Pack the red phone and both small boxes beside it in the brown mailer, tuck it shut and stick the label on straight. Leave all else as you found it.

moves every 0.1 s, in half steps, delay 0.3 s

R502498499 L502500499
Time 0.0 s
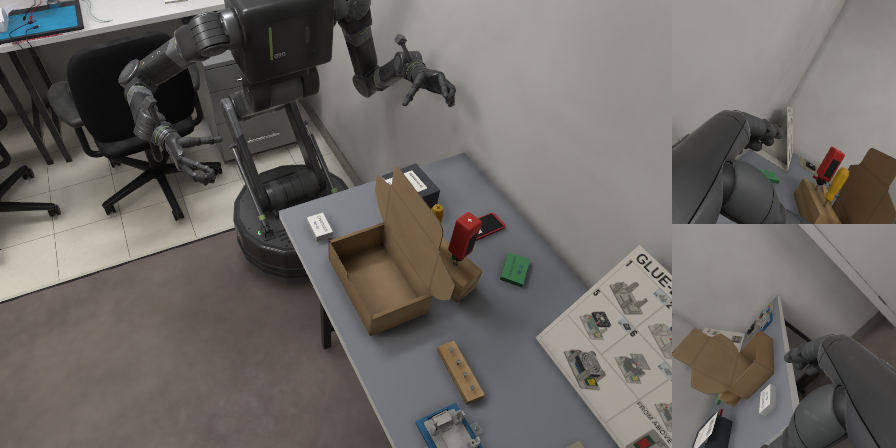C550 R422719496600507497496509401096t515488623i521606624m504606625r487607622l472604602e347728593 L562704537471515405414540532096t515512623i521394624m504394625r487393622l472396602e531760643

hold
Li501500500r500511501l500502501
Li502500500m501500500r500542494l502524507
Li502500500m502500500r502563467l506554496
Lr503551448l507561468
Lr502523457l505538455
Ll501511465
Ll500500486
Lr500500498l500499494
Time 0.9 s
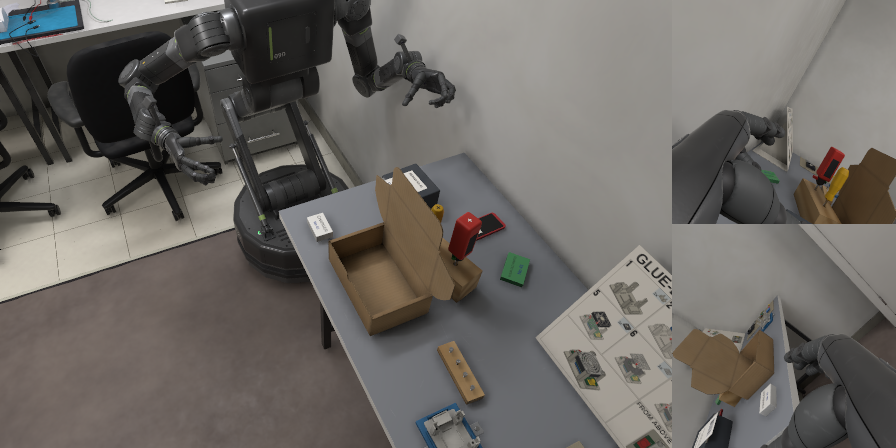C550 R422719496600507497496509401096t515488623i521606624m504606625r487607622l472604602e347728593 L562704537471515405414540532096t515512623i523395624m506394625r489457591l477451597e531760643

Lr500500498
Ri501500500r500489501l500498501 Lr500500498
Ri502500500m501500500r500458494l502476507 Lr500500498
Ri502500500m502500500r502437467l506446496
Rm502500500r503450448l507439468 Lr500500498
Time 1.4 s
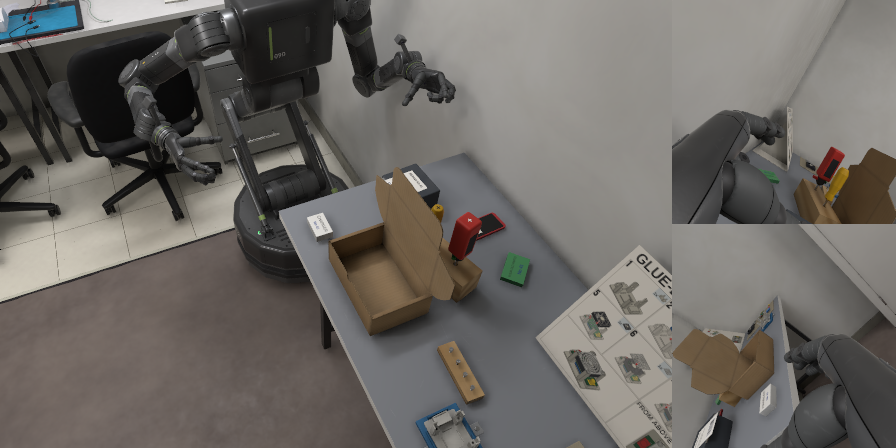C550 R422719496600507497496509401096t515488623i521606624m504606625r487607622l472604602e347728593 L562704537471515405414540532096t515512623i523394624m506394625r490461569l478461561e531760643

Rr502477457l505462455 Lr500499499
Rl501489465 Lr500499499
Rl500500486
Rr500500498l500501494
R502492499r500500498e510508502 L502492499
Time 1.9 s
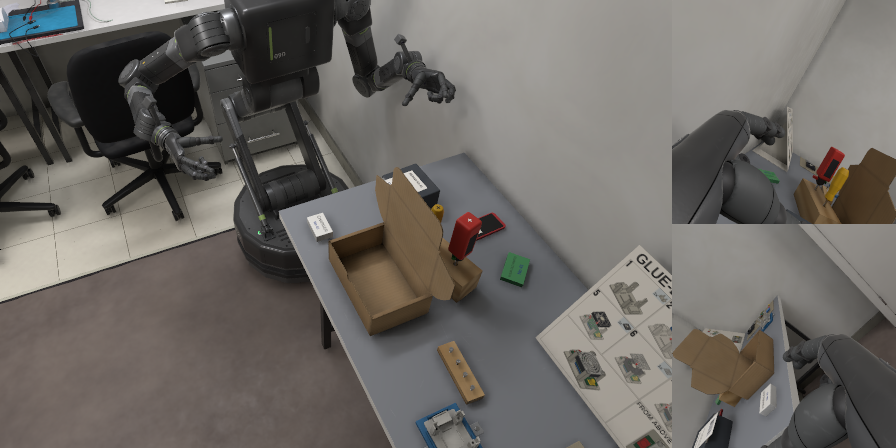C550 R422719496600507497496509401096t515488623i523606624m506606625r490540575l479538577e347728593 L562704537471515405414540532096t515512623i523394624m506394625r490460567l478461560e531760643

R502476499r500500498e523516503 L503476501e497480497
R503458501r500500498e531510502 L503458501e493464494
R503448501e529496501 L502448499e492456492
R502448499r500500498e523486497 L502448499500500500500e495452493
R503454497r500501499e520484496 L503456497e494454496
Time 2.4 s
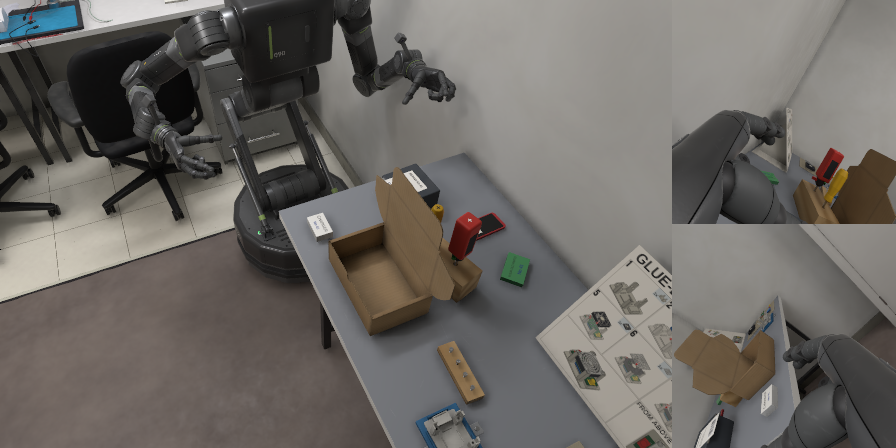C550 R422717496600507497496509401096t515488623i523606624m506606625r490539569l478539560e349729594 L562702537471515405414540532096t515512623i523394624m506394625r490460566l478461560e531759643

R503468497r500501499e522484499 L503470497e490456507
R503484497e520494502 L503486497e490472507
Re513502501
hold
R502498499
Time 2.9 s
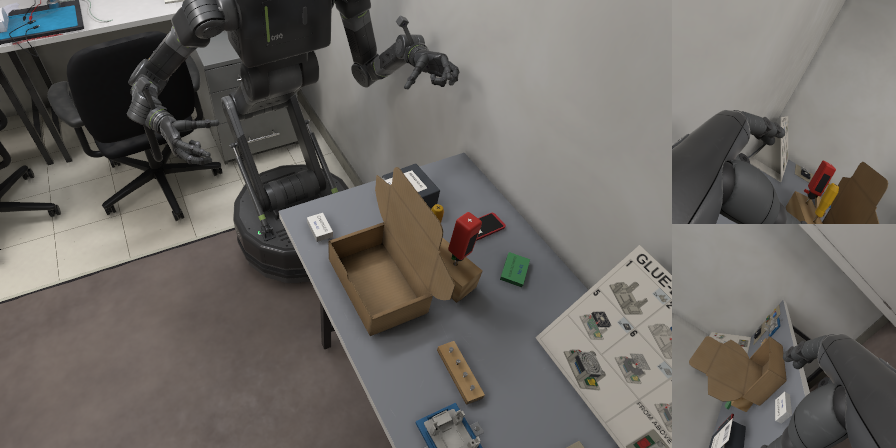C550 R422705496600507497496509401096t515488623i523606624m506606625r490540567l478539560e355727593 L562690537471515405414540532096t515512623i523394624m506394625r490460566l478461560e530747641

hold
L502500499
R510496493499498503500t500505501i500492501m500495500 L510502487508496499500t500495501i500508501m500505500
R530494483496494511500t500510501i500486501m500489500 L521508463525488492500t500490501i500514501m500511500
R546492471495490518500t500511501i501486501m500488500 L530510443536478489500t500488501i501513501m500512500e536492417
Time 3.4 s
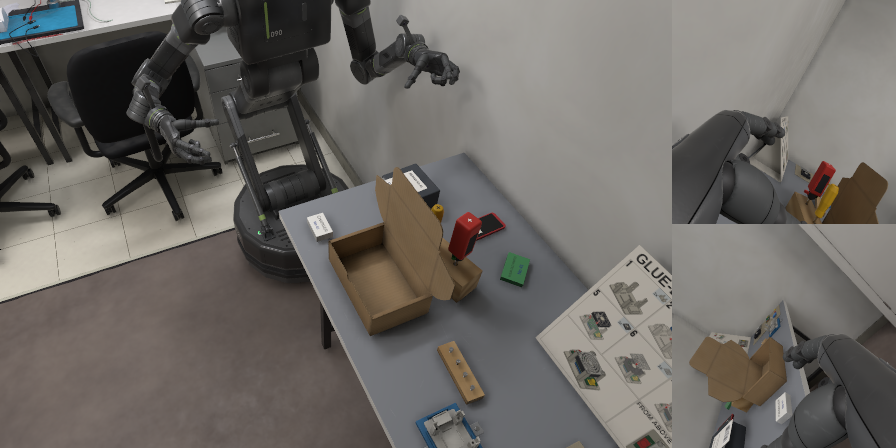C550 R422705496600507497496509401096t515488623i523606624m506606625r490540566l478539560e357727593 L562690537471515405414540532096t515512623i523394624m506394625r490460566l478461560e529746642

R553492466495488519500t500513500i501489500m500488500 L531510445542474486500t500494500i501504500m500510500e542486415
R553492466496490517500t500512500i500489500m500488500 L524506459542472486500t500495500i500502500e539482424
R553492471495490518500t500512500i500489500m500488500 L514502477539470485500t500495501i500502500m500502500l501500499e539478433
R551492472495490518500t500513500i500489500m500488500 L508502488537466484500t500486501i499508500m500505500r500500498l501500498e529480440
R551490472495492518500t500511500i500495500m500489500 L503502497534464483500t500497500i500501500m500501500r500500499l501500500e514482442
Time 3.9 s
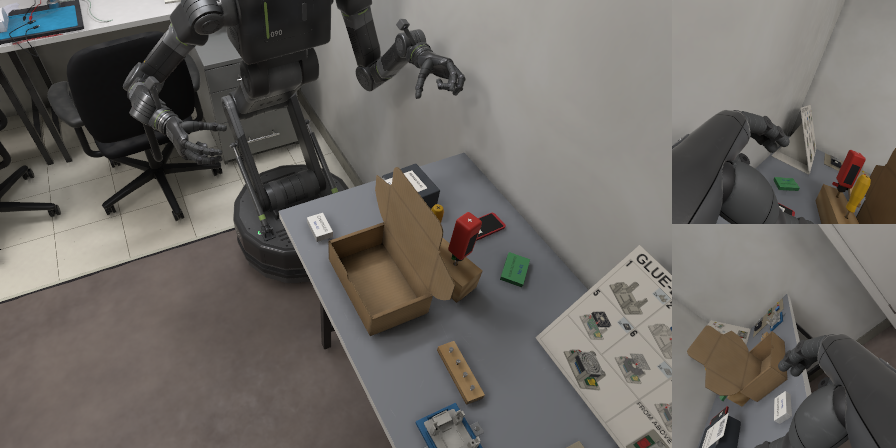C550 R430704492599517502501506400075t515500624i524589626m506593625r490540566l478539560e353724582 L567693528485537408413540530078t515501624i524408626m506407625r490460566l478461560e534745628

R553490471496494517500t500503500i500496500m500495500 L495502504531464482500t500492500i500503500m500505500r500500498l500500499e519480453
R554490473496494517500t500502500i500498500m500496500 L489504516529462481500t500506499i500496500m500498500r500500501l500500501e516482462
R554490474496494517500i500497500 L486504528525460478500
R554490474496494517500t501512498i499493498m500494498r500500498l501500498 L478504540522460475500
R554490474496496517500t500502500i500500499m501500500r500500499l501500500 L470504557519462472500
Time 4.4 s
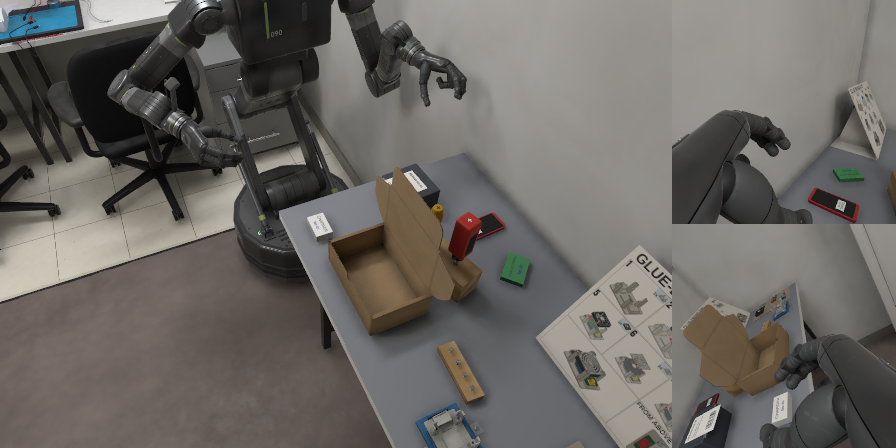C550 R442703484595531509509503400043t515517624i524576626m506576625r490540566l478539560e350717562 L569695526516563424412544518065t515492625i524412626m506411625r490460565l479461559e540740613

R554488474495496518500i500502500m500501500 L462506578516464471500e483512516
R544488481495498513500r500500501 L464504574509470476500e488512523
R525492492 L480502545505484487500
hold
hold
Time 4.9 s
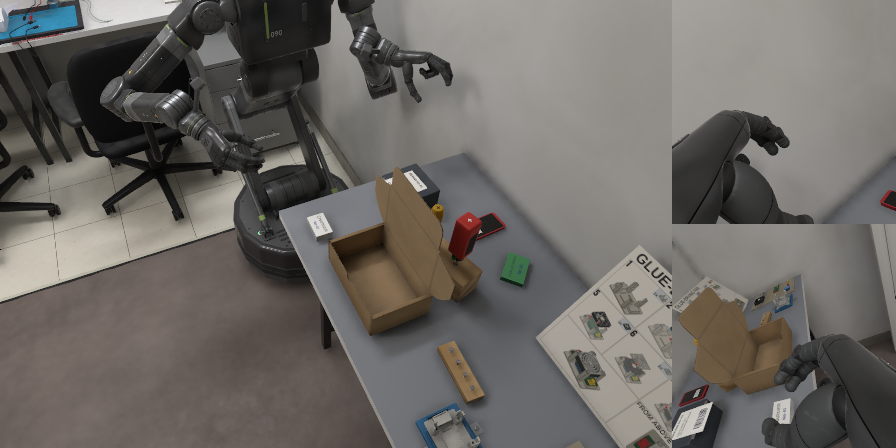C550 R456702477588545513514502401037t515521624i524573625m506573625r490540565l479539560e355710543 L564696538553567448421561498072t515497624i523410626m506409625r490460566l479461560e538740610

hold
hold
hold
R503498503
R505496502 L504498500
hold
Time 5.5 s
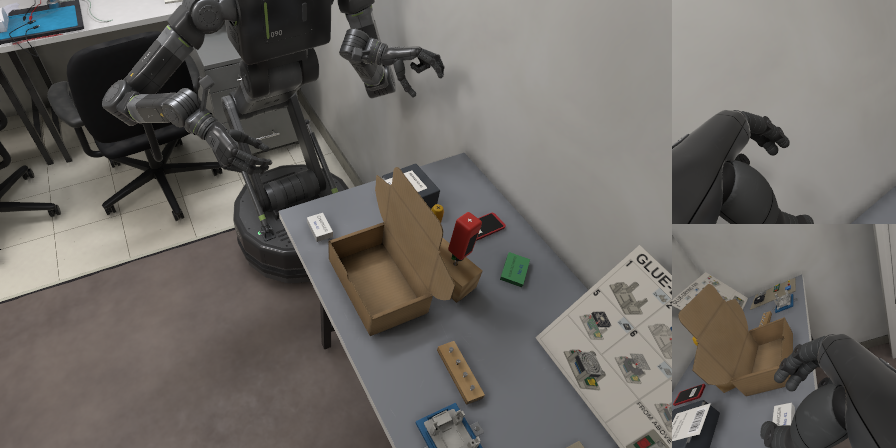C550 R458701476587547512514501401040t515519624i524574625m506574625r490540566l479539560e357710540 L561696544561564453425566494072t515497624i523410626m506409625r490460566l479461560e537741612

hold
R501498502501500502500 L503500501
hold
hold
B504496497
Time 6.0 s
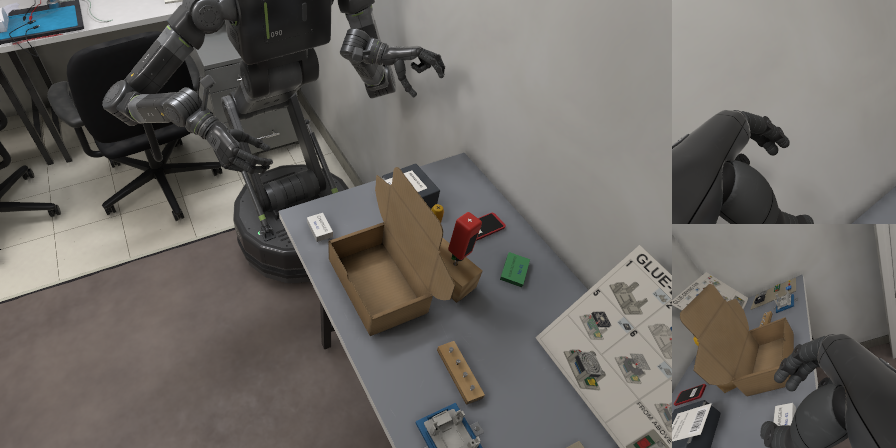C550 R459701476587547513514501401040t515519624i524574625m506574625r490540566l479539560e357710540 L562696544561565453425566494072t515497624i523410626m506409625r490460566l479461560e537740612

B511489491
B519481484
B527473478
B534465473
B538460469
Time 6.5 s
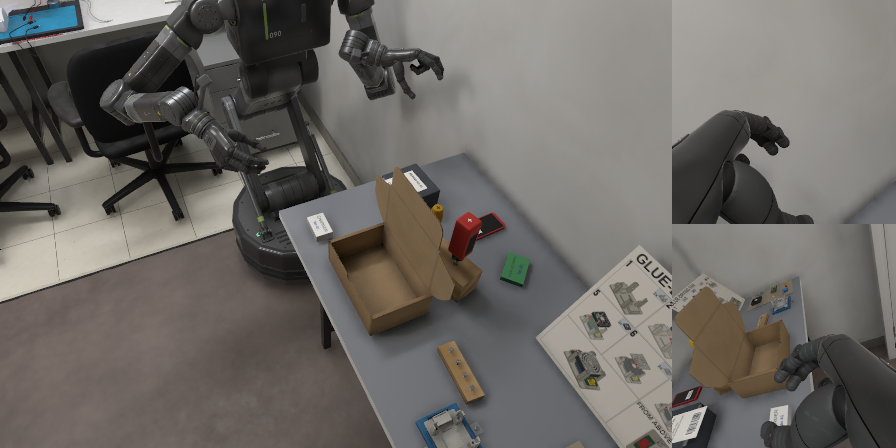C550 R456700474587548511512501401040t515519624i524574625m506574625r490540566l479539560e355710538 L560696540560564452425566495072t515497624i523410626m506409625r490460566l479461560e537741609

B542456465
L499498503 B545453463
B545452462
B544453463
B542455465
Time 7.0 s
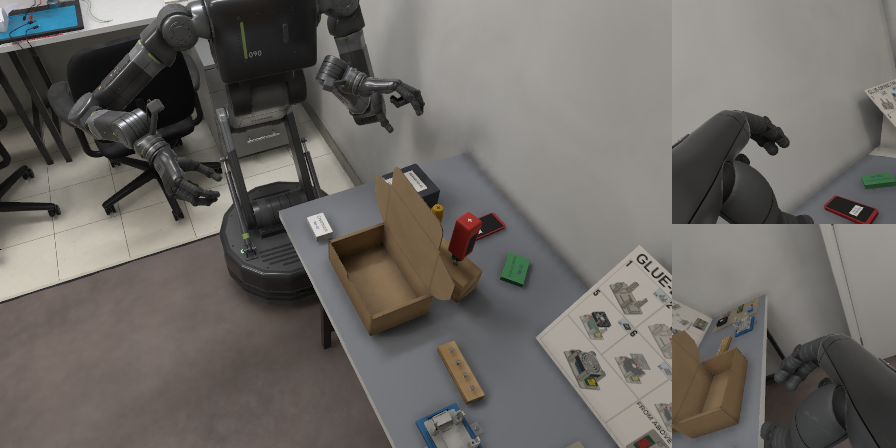C550 R429701447588548501501501400040t515519624i524574625m506574625r490540566l479539560e339710524 L540696501554564446425566504072t515497624i523410626m506409625r490460566l479461560e527741576

B539459468
B533466473
B527472478
B520480484
B513488490
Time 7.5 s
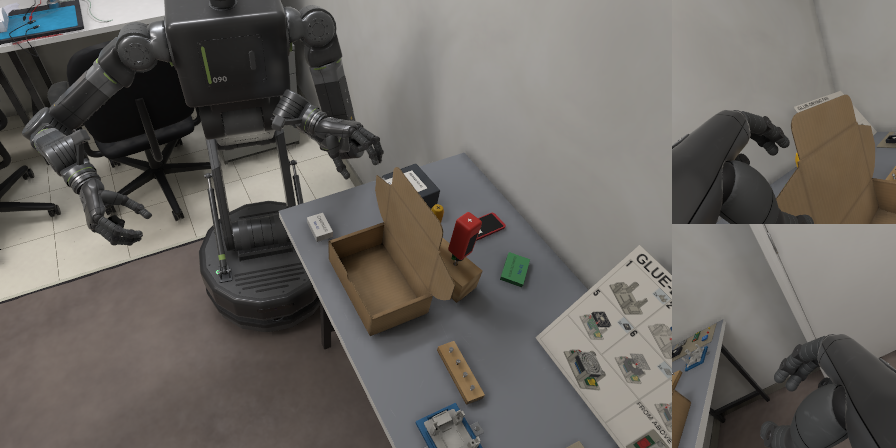C550 R395701420587548490488502401040t515519624i524574625m506574625r490540566l479539560e316710510 L512696459546565439426566514072t515497624i523410626m506409625r490460566l479461560e509741535

hold
hold
R504496505
hold
hold
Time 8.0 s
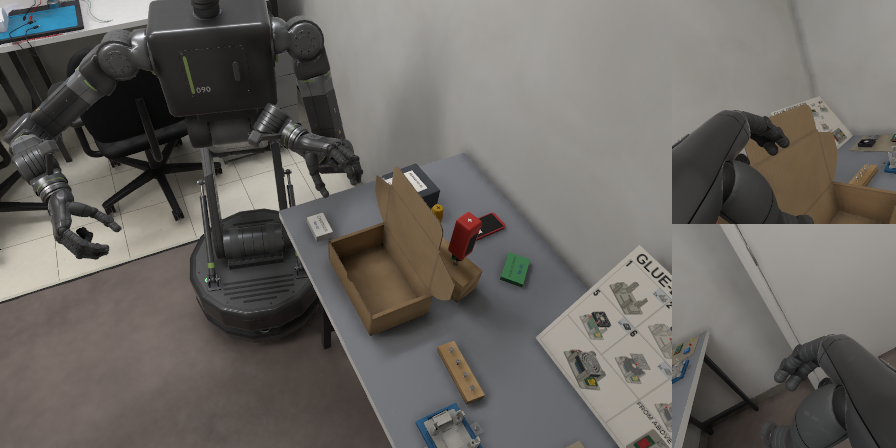C550 R384701413587548486484502401040t515519624i524574625m506574625r490540566l479539560e306710504 L503696447544565438427566517072t515497624i523410626m506409625r490460566l479461560e501741520

hold
hold
hold
L534470472504498500500
L563440444511496500500
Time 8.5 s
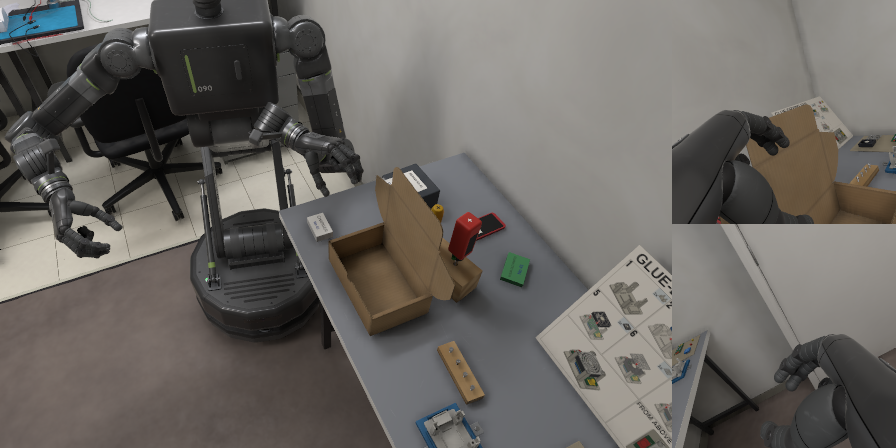C550 R384701414587548486483501401040t515519624i524574625m506574625r490540566l479539560e306710505 L503696448544565437427566517072t515497624i523410626m506409625r490460566l479461560e500741520

L584420438514500503500e529440405
R501500497 L593418447516506506500e541434417
L600418464516512506500e550432433
L604418475516516506500e555430446
L611426489518520505500e565432463
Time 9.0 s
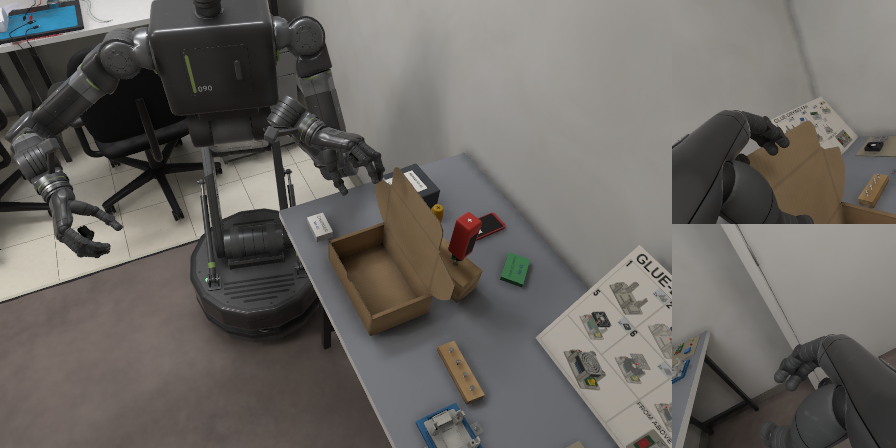C550 R384701414587548486483501401040t515519624i524574625m506574625r490540566l479539560e306710504 L515685438543569443426564521072t515497624i523410626m506409625r490460566l479461560e503734508

L616442502521522504500
L623474517528522503500
L623508528531524502500
L613544534532522504500
L602568539532520504500
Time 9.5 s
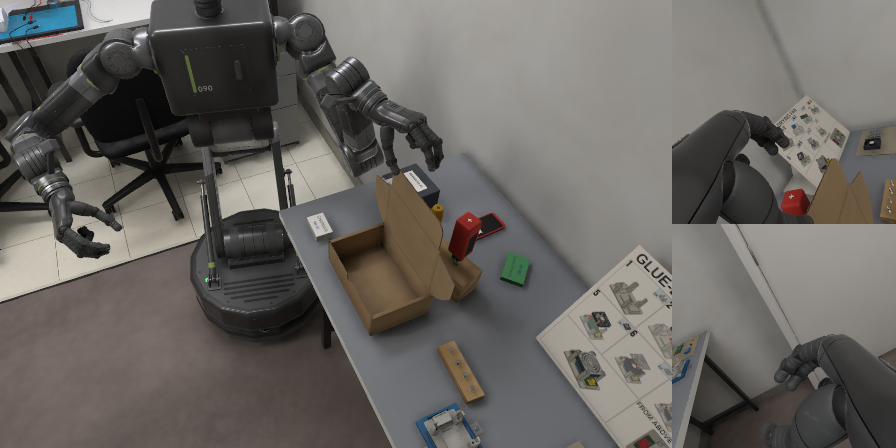C550 R384701413587548486483501401040t515519624i524574625m506574625r490540566l479539560e306710504 L542668434531581450428555543072t515497624i523410626m506409625r490460566l479461560e518717496

L589584540528518503500
L578592540525518502500
L570600542521516504500
L566602541519514505500
L561606541518514505500
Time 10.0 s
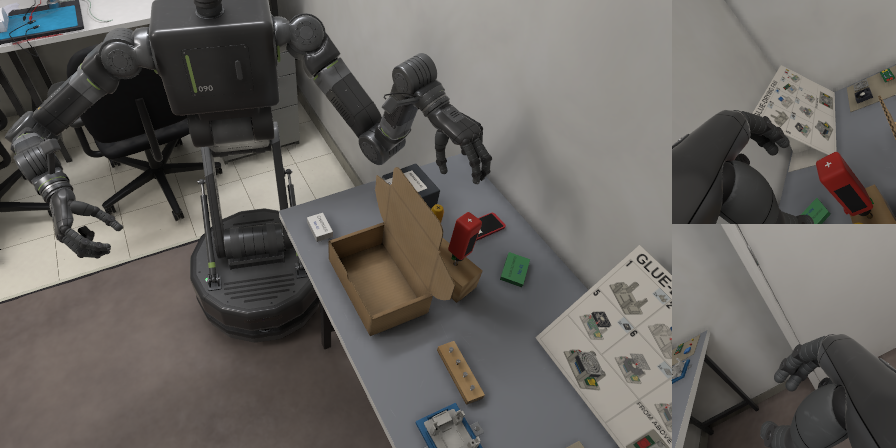C550 R385701414587548486484501401040t515519624i524574625m506574625r490540566l479539560e306710505 L568683443521593469437537568072t515497624i523410626m506409625r490460566l479461560e531715507

L558606538517514508500
L554608540517512508500
L552608541515512509500
L550608541516512511500
L550608541517510510500
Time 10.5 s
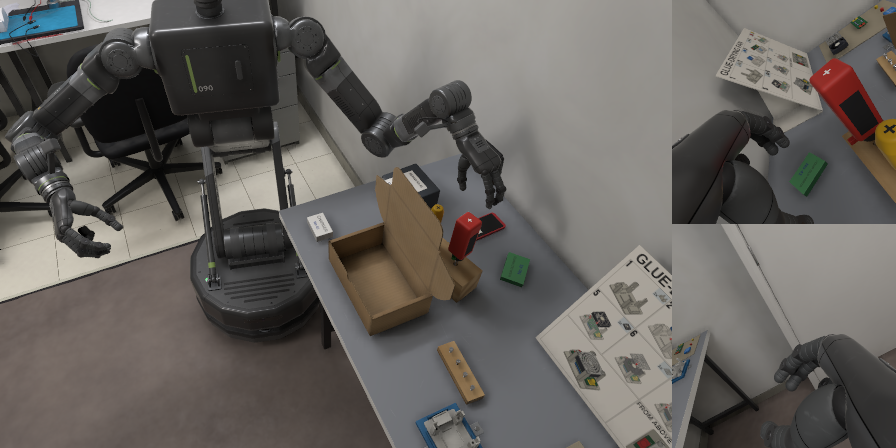C550 R385701414587548486484501401040t515519624i524574625m506574625r490540566l479539560e306710504 L583710453513598482445522581072t515497624i523410626m506409625r490460566l479461560e534724523

L549610542517510510500
L544604542516510511500
L527564528509506507500
L509524511
hold
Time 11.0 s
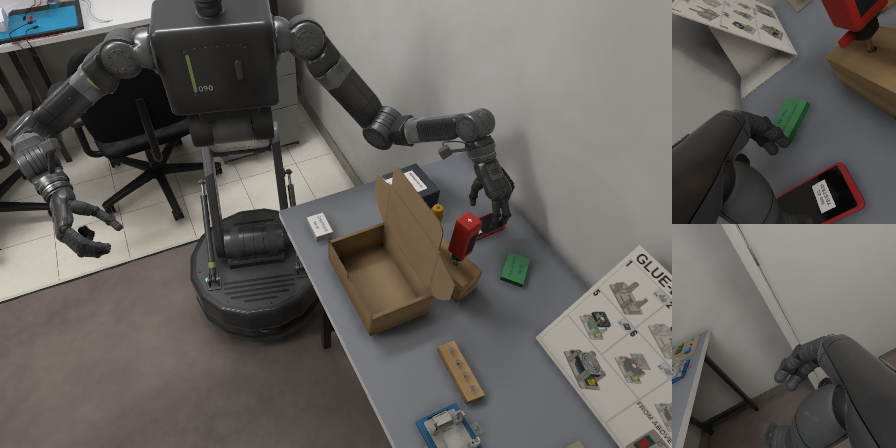C550 R385701414587548486483501401040t515519624i524574625m506574625r490540566l479539560e306710504 L596739464502600496453505588072t515497624i523410626m506409625r490460566l479461560e535726534

L497496499
hold
hold
hold
L497496499
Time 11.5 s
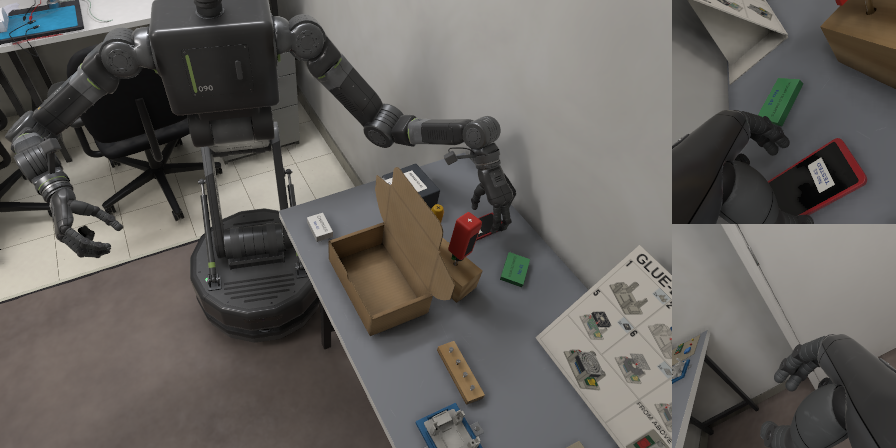C550 R385701414587548486483501401040t515519624i524574625m506574625r490540566l479539560e306710504 L598744467500600499454501589072t515497624i523410626m506409625r490460566l479461560e535726536

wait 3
L500516500
L500530500t500498500i500501500m500503500
L500536500t500495500m500502500
L499530498t500488500i500504500m500505500r500500498l500500498
L497526499t500498500i500499500m500501500r501500500l501500500
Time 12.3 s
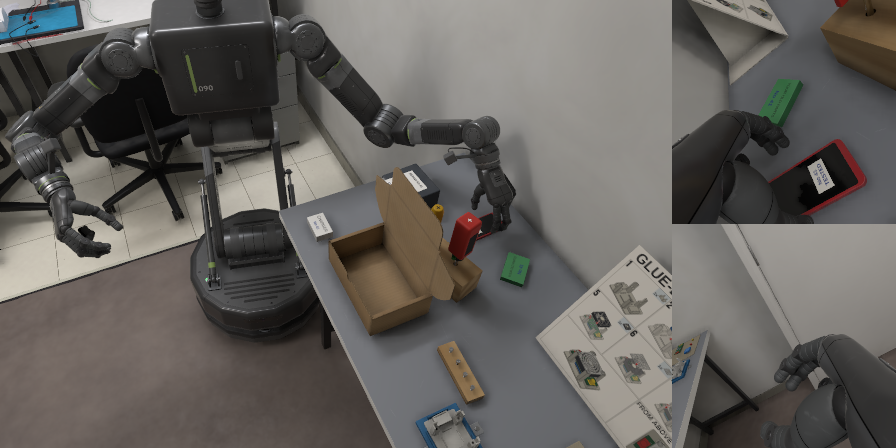C550 R385701414587548486483501401040t515519624i524574625m506574625r490540566l479539560e306710504 L598745467500600499454501589072t515497624i523410626m506409625r490460566l479461560e535726536

L498522501t500503500i500501500r500500501l500500501
Lt500506500r500500501l500500501
hold
Lt499505500
Lt500498500i500502500m500503500
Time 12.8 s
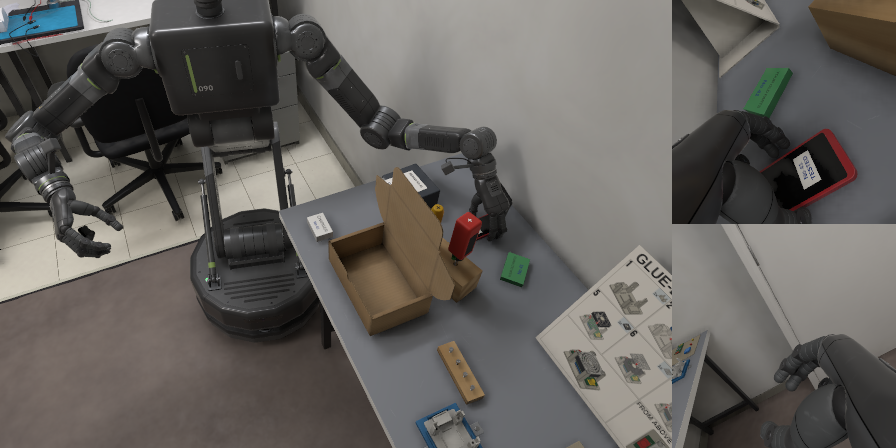C550 R385701414587548486483501401040t515519624i524574625m506574625r490540566l479539560e306710504 L598752466500600498454502589064t515491624i523411626m506413625r491460566l479461559e533728537

Lt500495500i500507500m500508500
Li500511500m500510500
L500508500t500495500m500505500
Lt499500500m500499500
Lt500491500i500502499m500503499r500500499l500500499
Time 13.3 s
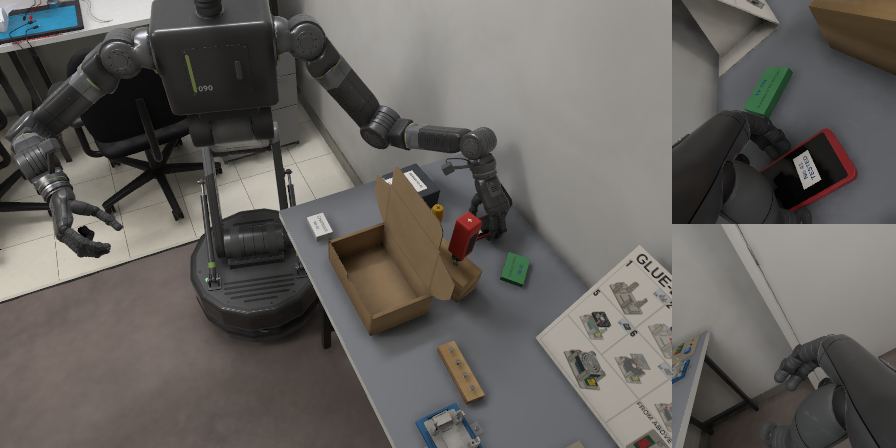C550 R385701414587548486483501401040t515519624i524574625m506574625r490540566l479539560e306710504 L598752466500600499454501589058t515490624i523416626m506417625r490460566l478461560e533728537

Lt500483499i500505499m500507499r500500497l501500497
Lt501475497i499509499m500511498
L500506500m500509498r500500497l501499497
L500498500t501475497i499510499m500510498r500500497l501500497
L502490499r500500497l500500498
L502476499t501476496r500500497l500500498
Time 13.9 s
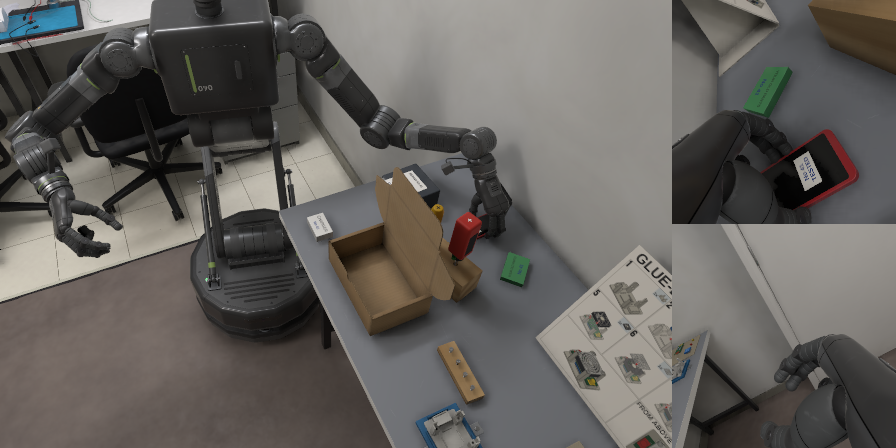C550 R384701414587548486484501401040t515519624i524574625m506574625r490540566l479539560e306710504 L598752467500600499454501589053t515489624i523421625m506421625r490460564l479461557e533728537

L500460500i500511498m500511497r500500497l500500498e507492491
L498448501
L497444499r500499498l500499498
L499462498
hold
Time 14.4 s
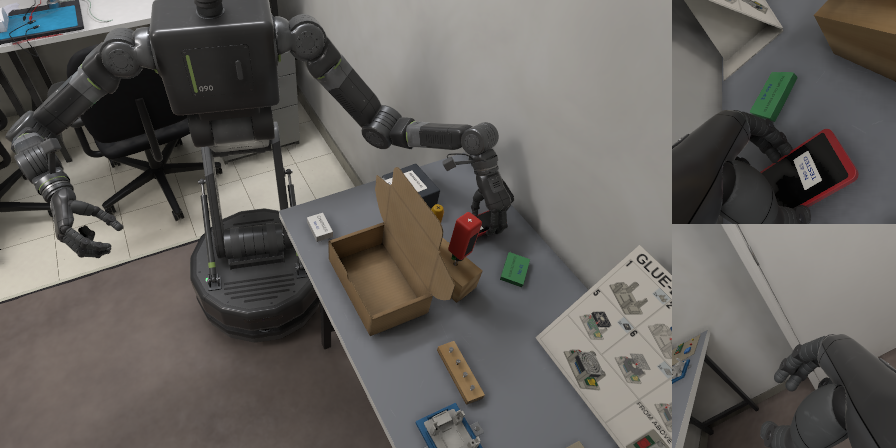C550 R385701414587548486483501401040t515519624i524574625m506574625r490540566l479539560e306710504 L598748467500600499454501589052t515488624i524421625m506421625r490460559l479460553e534727536

Lt502476496r499499499l500499499
hold
hold
L467462510480512500500r500499499
L437428521462524499500
L413410531452530499500
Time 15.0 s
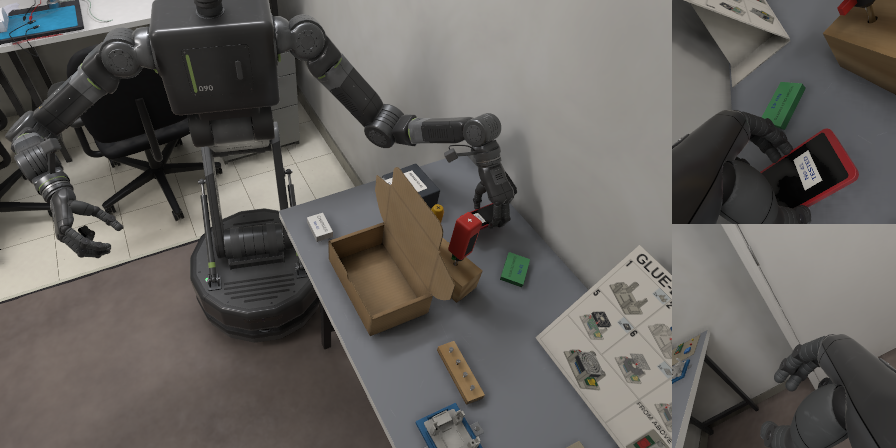C550 R385701414587548486483501401040t515519624i524574625m506574625r490540566l479539560e306710504 L598742466500600499454501589052t516488624i524421625m506421625r490459557l478459551e536726535

L407412531452530499500
L398426535455532502500
L393442540461532506500e442538512
L387458546465532509500e437538510
L386470549470532511500e436534512
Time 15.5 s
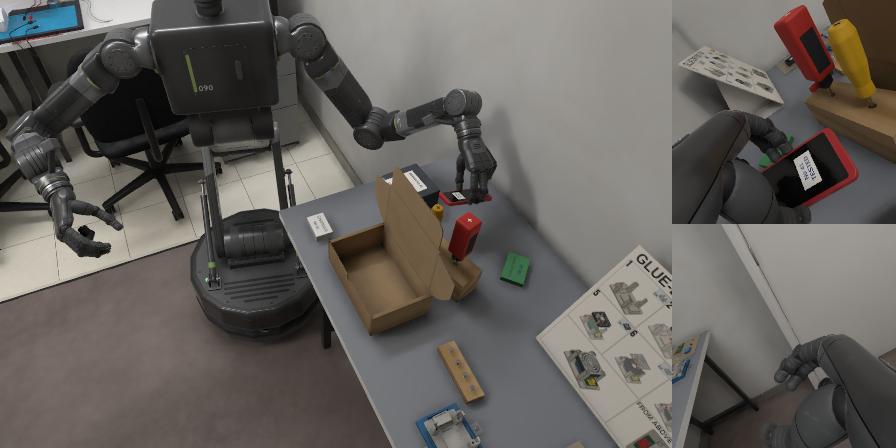C550 R385701414587548486484501401040t515519624i524574625m506574625r490540566l479539560e306710504 L581724471498594466473532591052t516488624i524421625m506421625r490458556l478459551e528733542

L384476550473532514500
L383478548478532514500e445524543
L382480544480532515500e448520551
L383480542484534518500e453512564
L381476532485536520500e458506564
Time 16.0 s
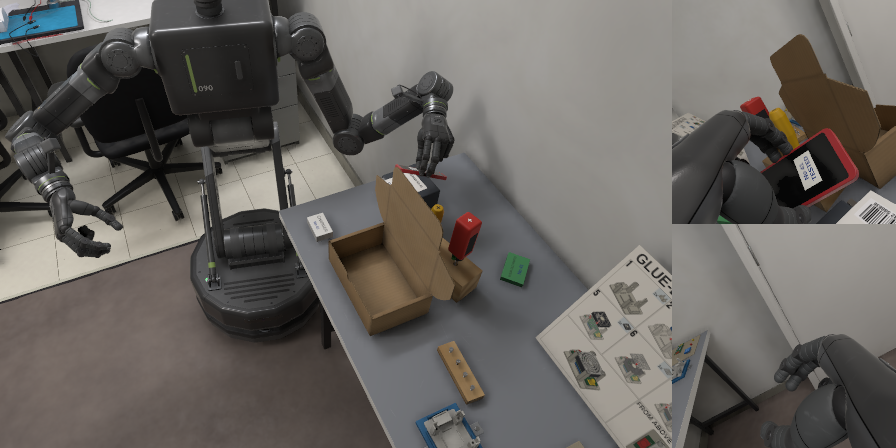C550 R385701414587548486484501401040t515519624i524574625m506574625r490540566l479539560e306710504 L552715482480581444493555583052t516488624i524421625m506421625r490458556l478459551e512742546

L382474518489538520500e476496580
L382472494493540518500e493494560
L386472468496540515500
L398472435501538506500
L417476407509528496500
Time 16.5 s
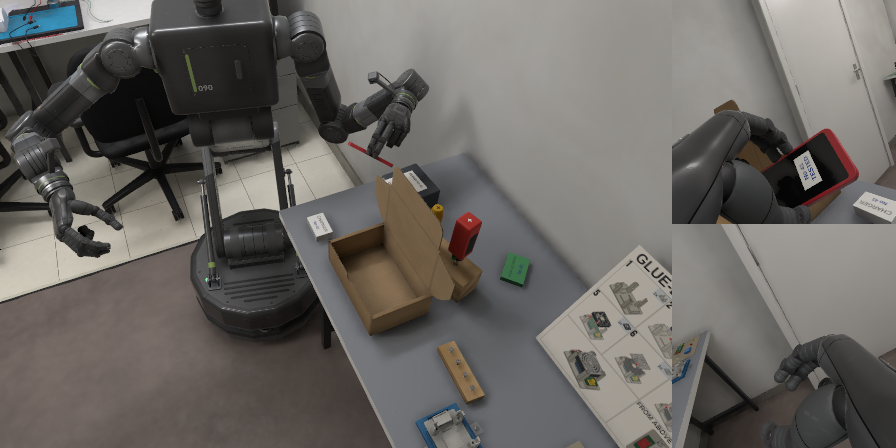C550 R385701414587548486484501401040t515519624i524574625m506574625r490540566l479539560e306710504 L521709490453569445508565575052t516488624i524421625m506421625r490458556l478459551e501745562

L439486389518510486500
L462496381524492479500e565478409
L486508386529474477500e557476415
L502518399529462477500e543474427
L516524417526456476500e531478441
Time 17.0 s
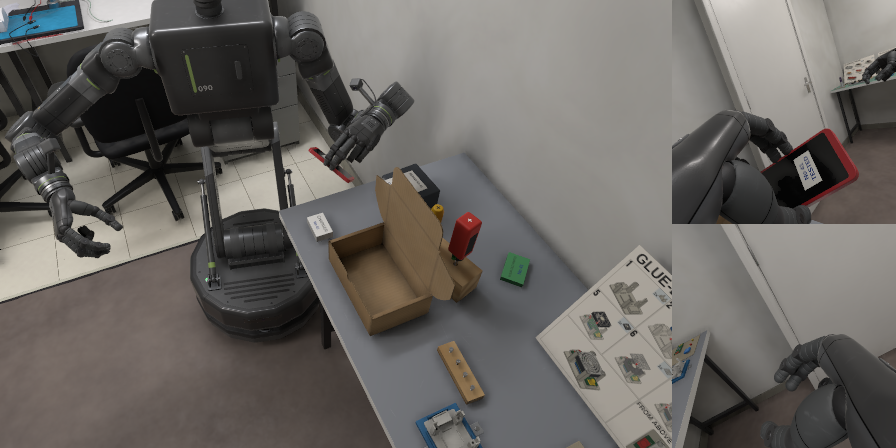C550 R385701414587548486483501401040t515519624i524574625m506574625r490540566l479539560e306710504 L499704471444574462525559577052t516488624i524421625m506421625r490458556l478459551e510743554

L523528427526452476500e521480443
L529530435525450478500t503476496i498511499r500499499
L535532439526450480500
L541536443527450482500
L547540443529452481500
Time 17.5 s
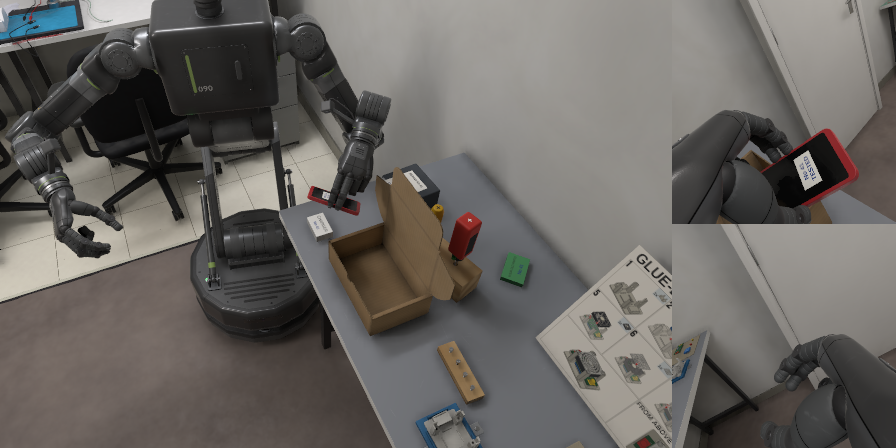C550 R385701414587548486483501401040t515519624i524574625m506574625r490540566l479539560e306710504 L502711449472591469506533594052t516488624i524421625m506421625r490458556l478459551e521737535

L554552444530452485500
L560566446531454487500
L552580458525464492500
L542590471519474494500t500476496
L524588485510486498500
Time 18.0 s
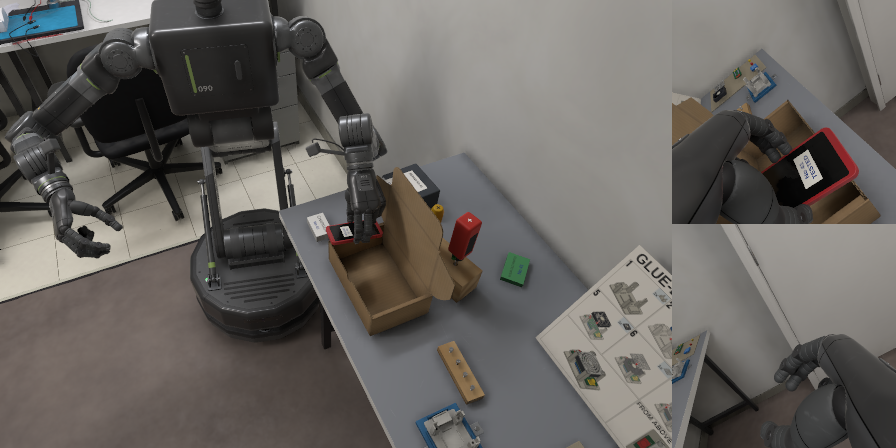C550 R384701414587548486483501401040t515519624i524574625m506574625r490540566l479539560e306710504 L514722435496599488470511595052t517488625i523420625m506421625r490457556l478459551e522731521

L511582495
L503568501500498500500
L502556504
L501540502
L500528500
